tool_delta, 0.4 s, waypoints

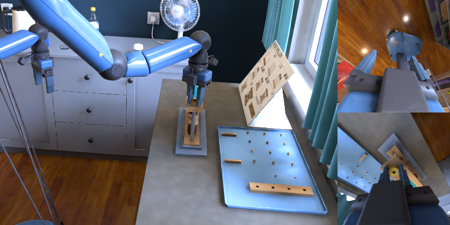R 124 629 1284, 0 100 0, -82 0 57, 28. L -487 687 1487, 0 100 0, 67 0 -74, 94. Base. Camera 832, 2 47 88, 100 -4 0

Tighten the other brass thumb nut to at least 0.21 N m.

R500500500500501508515 L500500500 B500500500
